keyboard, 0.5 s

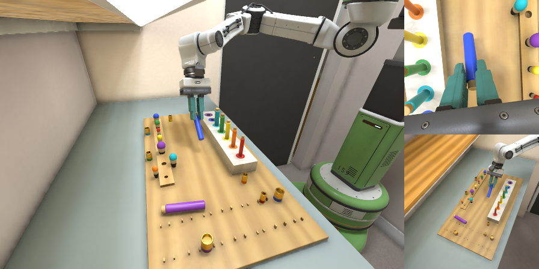R -15 259 559, 6 91 -40, -93 -9 -36, 17. Camera 1293, 1 51 86, 100 -1 0

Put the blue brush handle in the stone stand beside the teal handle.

> d11 r24 w46 i19 q2 j8 x16
